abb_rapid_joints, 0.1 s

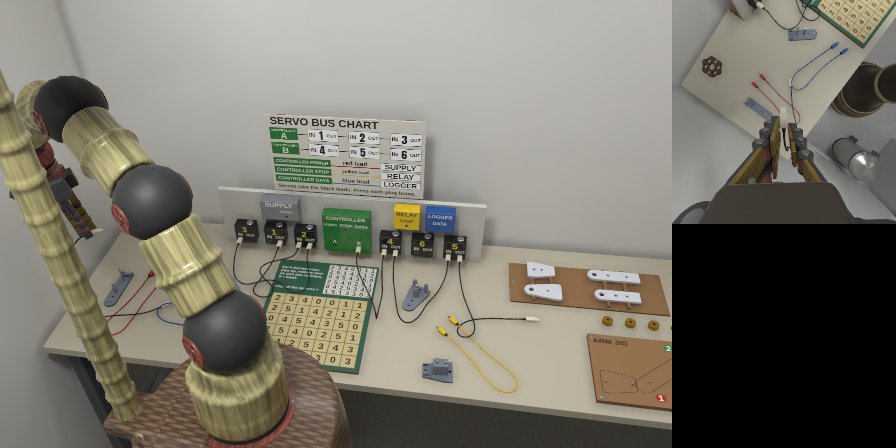R joints -60 36 23 65 -11 59 113, 426 585 310, 12 -12 -98, -73 -68 0, 12. Torso joints 355. Base. Camera -543 -373 1264, 74 24 -63, 27 -96 -5
MoveAbsJ [-59.7,35.8,23.5,65.0,-11.4,58.5,112.8], vmax, fine, tool0;
g_MoveTo 11.8;
Set_torso [355.0];
Set_base [0.0,0.0,0.0];

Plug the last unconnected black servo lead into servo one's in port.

MoveAbsJ [-60.0,32.5,21.5,65.5,-11.2,62.1,105.3], vmax, fine, tool0;
g_MoveTo 0.1;
